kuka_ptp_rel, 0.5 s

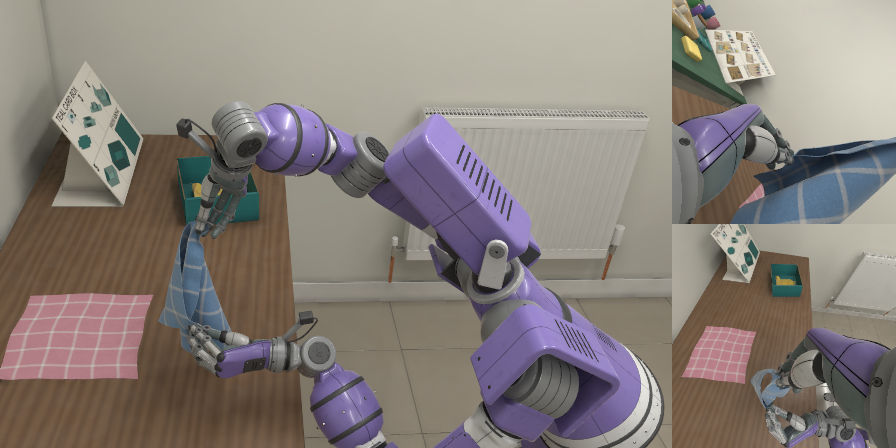R joints 163 2 -98 38 94 -116 143, 629 -79 375, 42 25 -87, -23 -90 -37, 0, tips 14 46 125, 23 51 126, 6 51 128, -13 47 122. L joints 65 4 -43 107 -51 -58 151, 640 -22 186, 81 -55 17, -56 -83 -1, 0, tips 16 -43 126, 22 -50 126, 8 -50 127, -13 -47 122. Torso joints 275. Base. Camera 520 969 1051, -10 -84 -54, -99 8 6

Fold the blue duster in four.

R: PTP_REL {A1 0.68, A2 2.08, A3 -0.29, A4 4.16, A5 0.37, A6 1.00, A7 -3.29}
L: PTP_REL {A1 0.36, A2 2.20, A3 0.60, A4 2.63, A5 5.19, A6 0.17, A7 -3.33}
